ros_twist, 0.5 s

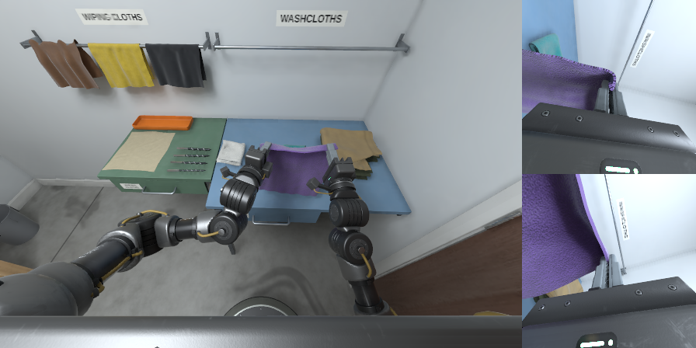R 564 -216 1101, 99 3 15, -15 -1 99, 3. L 576 -21 1097, 93 -36 -6, 6 -2 100, 4. Base. Head 0 50. Camera 127 -1 1504, 64 0 -77, 0 -100 0

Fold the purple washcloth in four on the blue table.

right_twist: {linear: {x: -0.049, y: 0.001, z: -0.002}, angular: {x: 0.00, y: 0.04, z: -0.02}}
right_gripper: {position: 0.003}
left_twist: {linear: {x: -0.061, y: 0.001, z: -0.002}, angular: {x: 0.00, y: 0.07, z: -0.05}}
left_gripper: {position: 0.000}
cmd_vel: {linear: {x: 0.000, y: 0.000}, angular: {z: 0.000}}
head: {pan: 0.00, tilt: 0.00}
